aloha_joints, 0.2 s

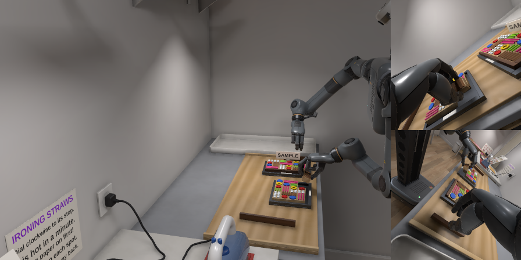R joints 40 89 -89 75 -28 62 48, 407 -452 92, 1 -2 -100, -4 100 -2, 21, tips 17 28 124, 25 65 124, 6 66 124, -13 40 67. L joints -4 12 -76 100 -60 -77 86, 343 -82 85, 39 0 -92, -92 -2 -39, 28, tips 17 -26 123, 26 -71 124, 6 -70 124, -14 -43 56. Torso joints 780. Base. Camera 280 1515 709, 33 -91 -26, -94 -33 -3
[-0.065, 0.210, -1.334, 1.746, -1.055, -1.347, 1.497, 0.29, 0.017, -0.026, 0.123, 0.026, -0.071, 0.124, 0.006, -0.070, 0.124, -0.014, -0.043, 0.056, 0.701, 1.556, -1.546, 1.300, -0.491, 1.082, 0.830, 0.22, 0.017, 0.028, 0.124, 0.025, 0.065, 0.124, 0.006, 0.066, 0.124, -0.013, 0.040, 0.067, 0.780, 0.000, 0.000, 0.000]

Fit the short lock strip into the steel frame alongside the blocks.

[-0.061, 0.211, -1.330, 1.715, -1.047, -1.327, 1.508, 0.13, 0.017, -0.033, 0.121, 0.026, -0.067, 0.124, 0.006, -0.065, 0.123, -0.013, -0.043, 0.056, 0.675, 1.518, -1.548, 1.263, -0.478, 1.073, 0.798, 0.22, 0.017, 0.028, 0.124, 0.025, 0.066, 0.124, 0.006, 0.066, 0.124, -0.013, 0.040, 0.067, 0.780, 0.000, 0.000, -0.001]
